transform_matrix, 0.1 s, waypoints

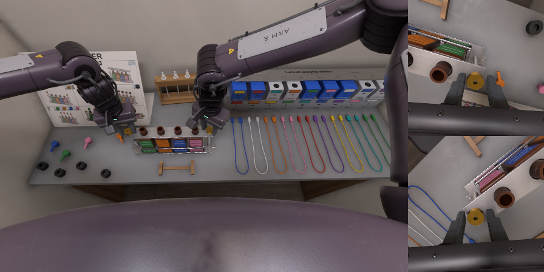R 448 -24 135, 0 0 -100, 54 84 0, 33. L 446 268 133, 0 0 -100, -22 98 0, 33. Base. Camera 122 1 680, 48 -1 -88, -1 -100 0
right matrix: -0.840 0.543 0.002 0.448 0.543 0.840 -0.002 -0.024 -0.003 -0.001 -1.000 0.135; gripper: 0.033
left matrix: -0.976 -0.220 0.001 0.446 -0.220 0.976 -0.002 0.268 -0.001 -0.002 -1.000 0.133; gripper: 0.033
base: 0.000 0.000 0.000

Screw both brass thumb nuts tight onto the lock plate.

right matrix: -0.989 0.146 0.006 0.449 0.146 0.989 -0.001 -0.024 -0.006 0.000 -1.000 0.135
left matrix: -0.788 -0.616 0.002 0.447 -0.616 0.788 -0.002 0.267 -0.001 -0.003 -1.000 0.133
base: 0.000 -0.001 0.000
